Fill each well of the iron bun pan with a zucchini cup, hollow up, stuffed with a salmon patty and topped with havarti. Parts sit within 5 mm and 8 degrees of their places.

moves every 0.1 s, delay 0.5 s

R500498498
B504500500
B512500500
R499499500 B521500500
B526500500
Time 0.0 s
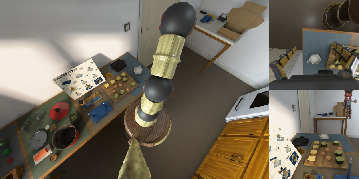C565 R554690400500600500435500424132e535544330

B524500500
B515500500
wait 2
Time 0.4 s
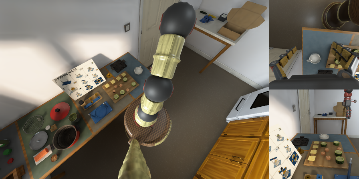C564 R553690400500600500435500424132e533545332

hold
hold
hold
hold
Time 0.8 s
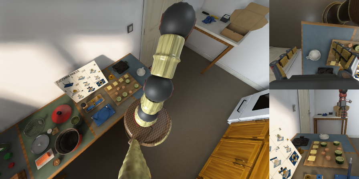C565 R556690398501600499435500424132e537544328

hold
hold
R501498497500500500460
R499498498500500500460
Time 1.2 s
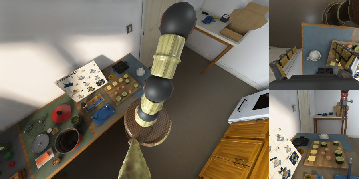C565 R554690400500600499435500424132e534545331

R496499498501500500460
R490499495
R482498490
R474500487500500501460
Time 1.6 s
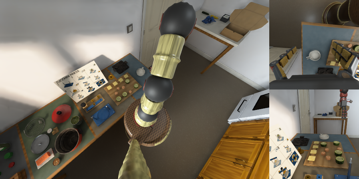C565 R554690400500600499435500424132e535545331

R467504485500500501460
R464512482500500500460
R463518483500500500460
R462526482500500501468
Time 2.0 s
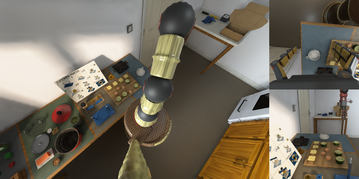C565 R550690398500600500435500424124e532544329

R463531482
R463534482
R463535482
R462535482
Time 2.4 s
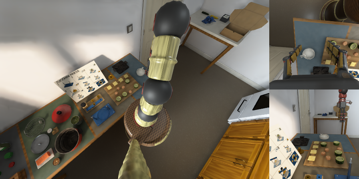C565 R534696392501600500435501424085e527543328

R463534483
R467532484
R472527487
R480521490
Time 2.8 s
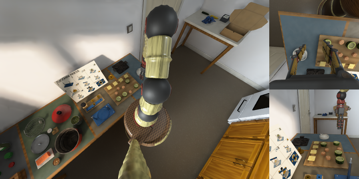C565 R521709385500600500435500424067e520548334

R489514494
R496507497
hold
hold
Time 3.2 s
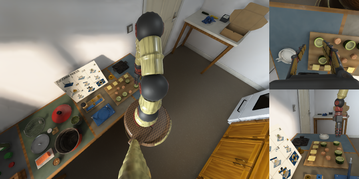C565 R508723379500600500435500424067e512556341

hold
R500499498
hold
hold
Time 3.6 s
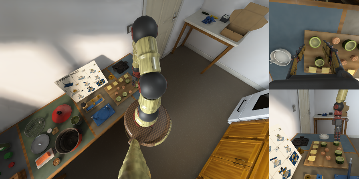C565 R505727378500600500435500424067e510559343

hold
R500500498
R500503496
R500507495
R500509494
R500512495
R500515497
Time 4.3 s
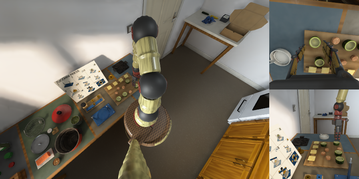C565 R505727378500600500435500424067e510559343

R500515499
R500511499500500499482
R500505499
hold
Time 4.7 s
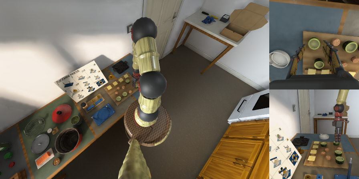C565 R504731376500600500435500424067e510562346

hold
hold
hold
hold
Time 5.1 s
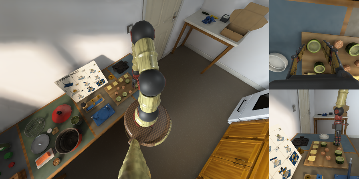C565 R504737376500600500435500424067e509566349

hold
hold
R500495498
R500489498
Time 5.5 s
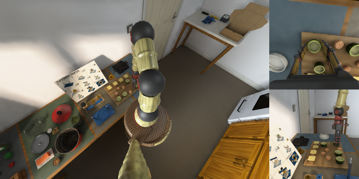C565 R504737376500600500435500424054e508566349

R500481501
R498475504
R493475513
R488481523
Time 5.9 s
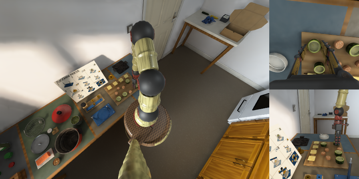C565 R504736376500600500435500424053e509566349

R482489534
R478495543
R476497547
R476498548501500501500
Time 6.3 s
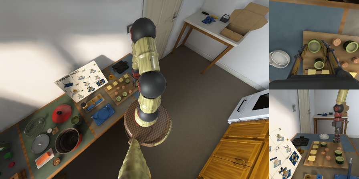C565 R503728379500600500435501424053e509560344

R476497548
R476498547
R475497548
R475498548
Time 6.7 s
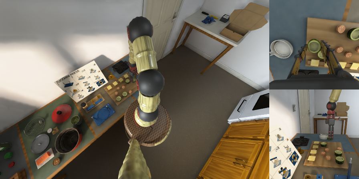C565 R495726395501600499435500424053e505563349

R475499548
R476501547
R476502547
R476504547
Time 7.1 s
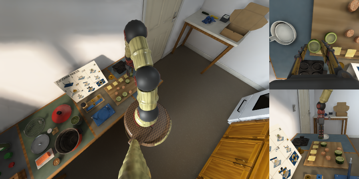C565 R485725415500600499435500424053e500570357

R478506543
R482507535
R488505524
R493503512
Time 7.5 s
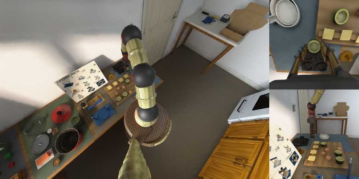C565 R475727435501600499435500424053e495582365

R498500504
R500499500
hold
hold
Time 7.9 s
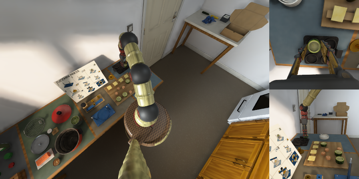C565 R467730450501600499435500424053e491594371

R500498499
hold
hold
hold
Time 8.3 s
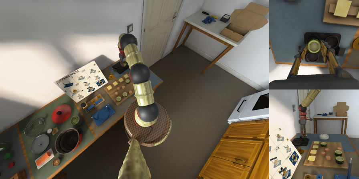C565 R466731452500600500435500424053e491596373

R502500498
R503503499
R504506499
R504508499
R503511498
R501511498
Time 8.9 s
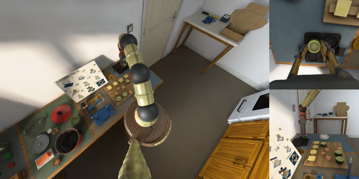C565 R466731452500600500435500424053e491596373

R500508498
R500505499500499500514
hold
R500499499
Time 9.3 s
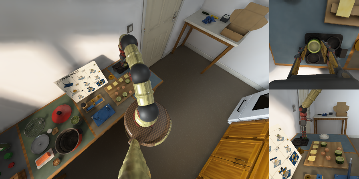C565 R468734452500600500435500424053e491599374

hold
hold
hold
hold
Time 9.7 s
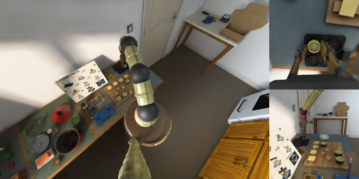C565 R468739452500600500435500424053e491601375

hold
R500496498
R500491498
R500484496
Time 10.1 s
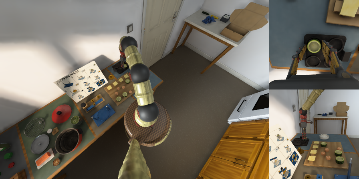C565 R468739452500600500435500424067e491601375

R502476491
R503473482
R505474471
R506481460
R508489453
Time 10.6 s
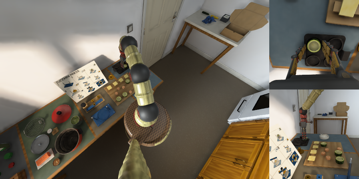C565 R468736452500600500435500424067e491599374

R508496450
R509499449
R508499449
R508499449
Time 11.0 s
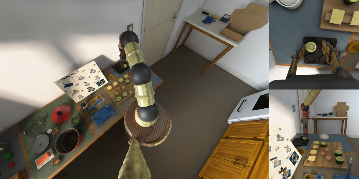C565 R470727442500600501435500424067e492585367

R508500448
R508501449
R508502451
R507503458
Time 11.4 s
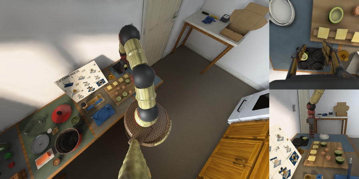C565 R473726422500600501435501424067e494575358

R506503467
R504502478
R502500489
R501500495
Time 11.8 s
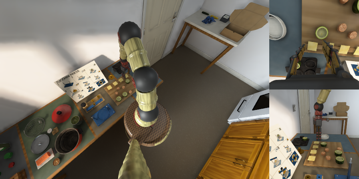C565 R476727402500600501435501424067e494567350

hold
hold
hold
R500498498
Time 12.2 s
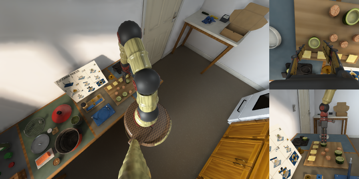C565 R478728392500600500435500424067e495565348

hold
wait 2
R500503499
R501509500
R502514500
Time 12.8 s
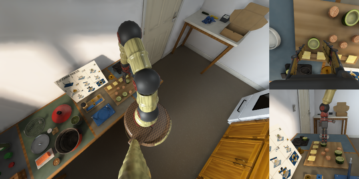C565 R478728392500600500435500424067e495565347

R501515500
R500513499
R500508498500500500482
R500503498
hold
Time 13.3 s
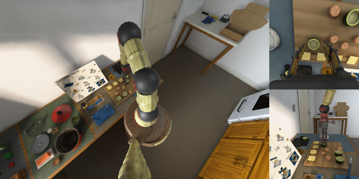C565 R478733392500600500435500424067e494568350

hold
hold
hold
hold
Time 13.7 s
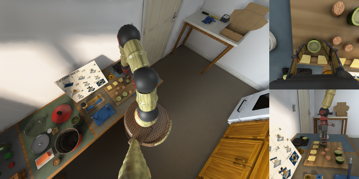C565 R478737392500600499435500424065e493572352

R500495499
R500489499
R499481501
R497474504
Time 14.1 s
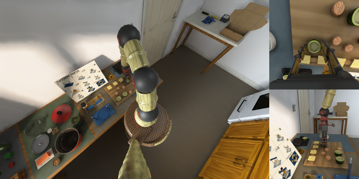C565 R478737392500600500435500424053e493572352

R492475512500498500500
R486481522500497500500
R480489534500496500500
R475494543500495500500
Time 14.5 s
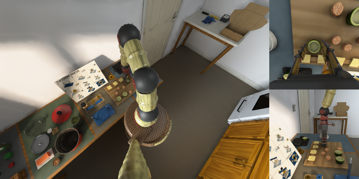C565 R478733392500600500435500424052e494569350

R473499546500495500500
R472501546501496501500
R473503546502496501500
R473504545502495501500
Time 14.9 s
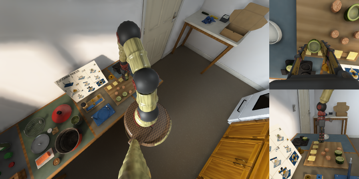C565 R473726402500600500438500421052e492567351

R475506541501495500500
R479507535501496500500
R486506524501497501500
R492503513501498501500
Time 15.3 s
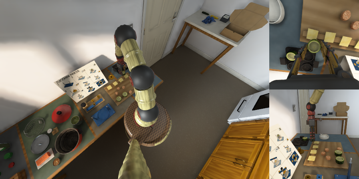C565 R462727421500600499443499418052e488577358

R497500504
hold
hold
hold
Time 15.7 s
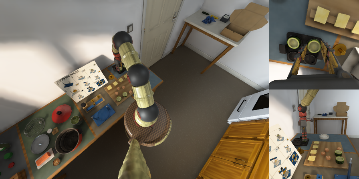C565 R453731436500600499449499414052e483589365

hold
hold
hold
hold
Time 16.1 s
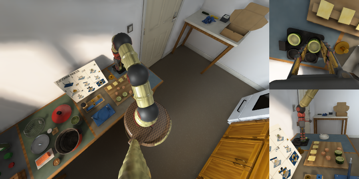C565 R452731437500600500449500414052e483590366

R501501498
R501508498501500500500
R501513498
R501514498
R500511498
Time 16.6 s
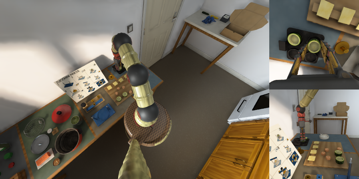C565 R452731437500600500449500414052e483590366

R500507498500500500514
R500502498
R501500498
hold
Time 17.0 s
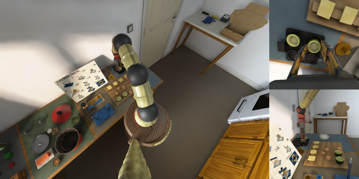C565 R452735437500600500449500414052e482593367

hold
hold
hold
R500494498
